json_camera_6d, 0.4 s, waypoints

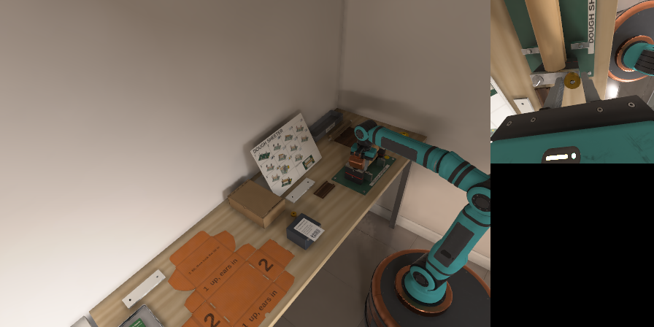R 591 15 1636, 13 75 65, 80 31 -52, 34. Base. Camera 1269, -13 -75 -64
{"arm": {"position": [0.591, 0.015, 1.636], "rotation": [0.590, -0.583, 0.559, 0.797, 0.308, -0.520], "gripper": 0.034}, "base": [0.000, 0.000, 0.000]}

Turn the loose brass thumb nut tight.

{"arm": {"position": [0.591, 0.014, 1.636], "rotation": [-0.197, -0.620, 0.760, 0.972, -0.224, 0.069], "gripper": 0.034}, "base": [0.000, 0.000, 0.000]}
